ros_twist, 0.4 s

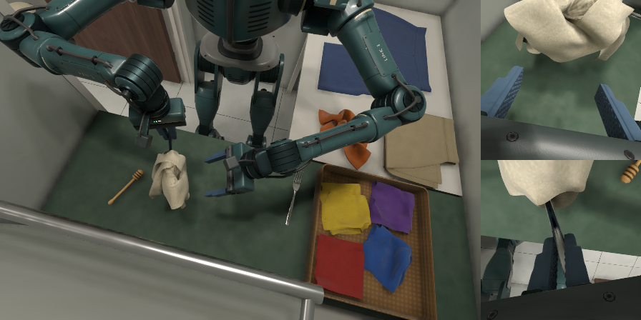R 401 -115 1008, 0 0 -100, 30 -95 0, 10. L 486 8 978, 17 -77 -62, -98 -21 -1, 81. Base. Camera 638 89 1530, -36 -2 -93, -17 99 5

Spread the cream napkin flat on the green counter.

right_twist: {linear: {x: 0.000, y: 0.000, z: 0.000}, angular: {x: 0.00, y: 0.00, z: 0.00}}
right_gripper: {position: 0.000}
left_twist: {linear: {x: -0.001, y: -0.023, z: -0.003}, angular: {x: -0.10, y: 0.00, z: 0.16}}
left_gripper: {position: 0.081}
cmd_vel: {linear: {x: 0.000, y: 0.000}, angular: {z: 0.000}}
